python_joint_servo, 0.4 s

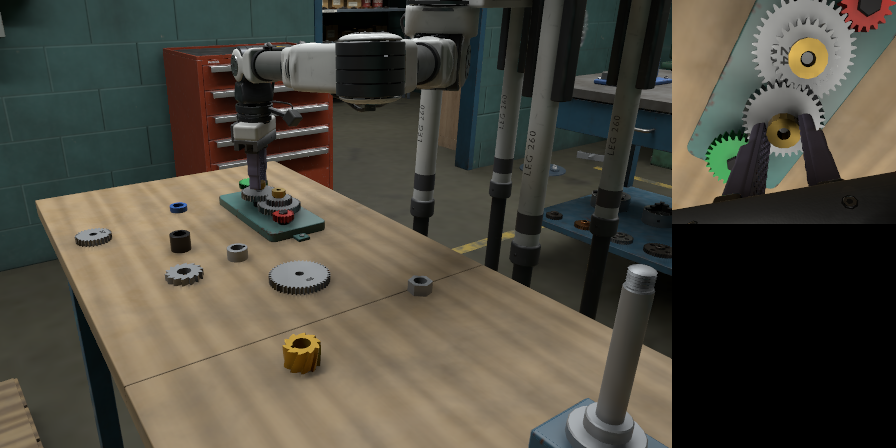R joints -39 94 92 133 -91 -86 130, 550 -162 71, 0 1 -100, 71 71 1, 26. Torso joints 618. Base. Camera 1003 830 416, -50 -78 -38, -84 54 0
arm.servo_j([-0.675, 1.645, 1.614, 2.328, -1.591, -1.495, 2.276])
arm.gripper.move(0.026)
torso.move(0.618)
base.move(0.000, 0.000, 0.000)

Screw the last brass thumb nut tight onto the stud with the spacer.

arm.servo_j([-0.671, 1.639, 1.610, 2.328, -1.594, -1.504, 2.691])
arm.gripper.move(0.036)
